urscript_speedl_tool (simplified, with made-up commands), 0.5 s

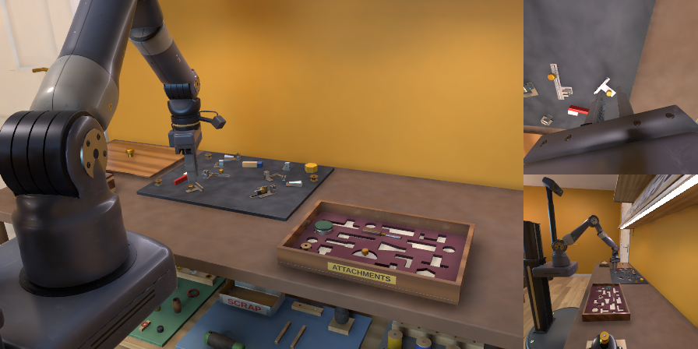R -195 458 1141, 1 100 0, -4 0 -100, 23. Base. Camera 515, -2 38 92, 100 6 0

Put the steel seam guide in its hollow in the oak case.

speedl(in_tool([-0.022, -0.012, 0.004, 0.00, 0.00, -0.01]), a=5)
rq_move(202)
set_base([0.000, 0.000, 0.000])
